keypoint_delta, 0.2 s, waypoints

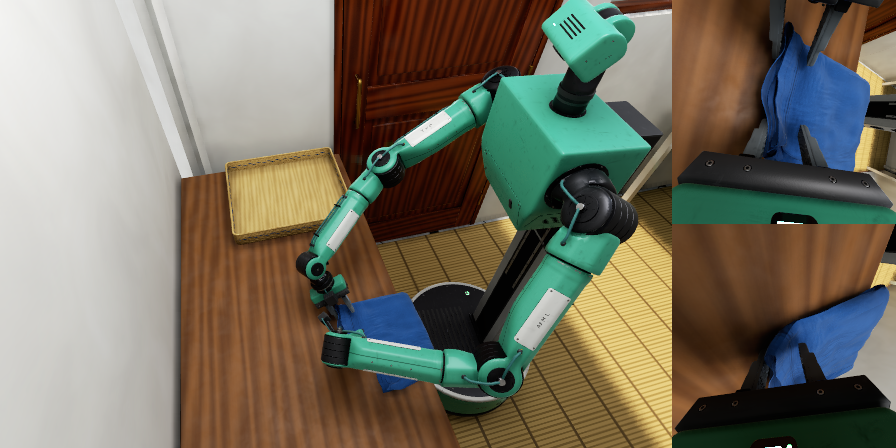R 33 1118 625, 48 84 -25, 87 -41 28, 42. L 63 1104 515, 26 84 47, 87 -42 27, 42. Base. Camera 1944, 1 75 67, 100 -1 0

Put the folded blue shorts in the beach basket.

R496494499489503496502501500 L497494499500501501487503497 B500500500
